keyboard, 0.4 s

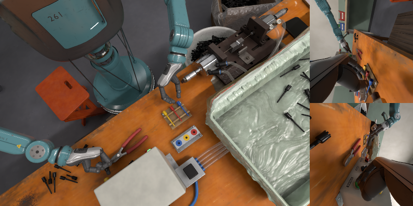R -275 662 2, 46 59 -66, 84 -4 55, 0, tips 21 44 80, 18 48 125, 6 44 74. L -32 681 275, 29 76 -58, 82 10 56, 16, tips 15 -31 125, 21 -62 126, 4 -62 126. Camera 1448, -15 93 35, 99 16 0

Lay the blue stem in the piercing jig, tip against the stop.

L> d8 f15 s6 x1
